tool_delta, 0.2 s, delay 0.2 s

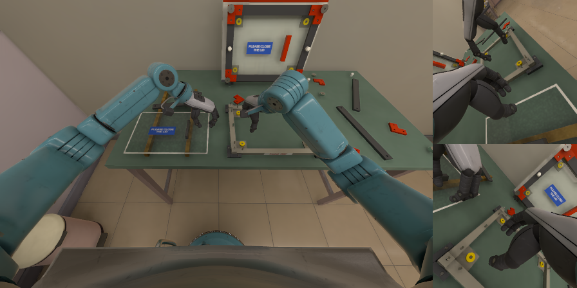R 121 389 372, 0 100 0, -13 1 99, 60, tips 15 9 124, 24 84 126, 6 84 125. L -43 413 382, -1 100 0, -98 -1 -21, 27, tips 15 -26 124, 24 -68 125, 7 -68 125. Base. Head 0 55. Camera 500, 0 82 57, 100 0 0

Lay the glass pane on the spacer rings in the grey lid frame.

R592530513499501510501t500500500i500500500m500500500 L467566509501500523499t500500500i501499500m500500500 E501500
